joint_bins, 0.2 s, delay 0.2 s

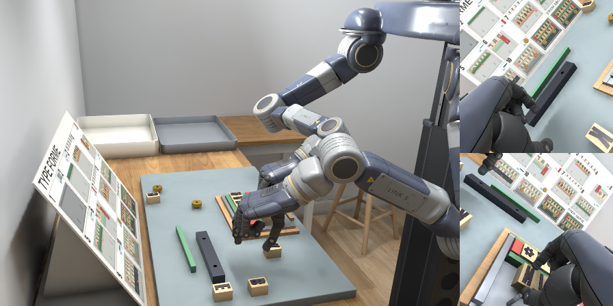R joints 11 51 -99 104 -2 -96 93, 431 36 55, 27 0 -96, 96 -1 27, 16, tips 16 25 125, 16 68 126, 7 45 63, -10 43 56, -22 42 51. L joints 56 32 -57 102 40 -73 -13, 525 211 86, 12 -6 -99, -90 42 -14, 24, tips 15 -20 124, 15 -74 126, 7 -44 74, -10 -40 66, -22 -39 59. Torso joints 586. Base. Camera 756 858 518, -25 -90 -35, -97 26 3

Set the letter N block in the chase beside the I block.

127 129 130 130 129 126 126 60 128 126 128 128 131 128 128 128 128 128 128 128 128 128 128 128 128 128 128 128 128 128 64 128 128 128 128 128 128 128 128 128 128 128 128 128 128 128 128 128 128 128
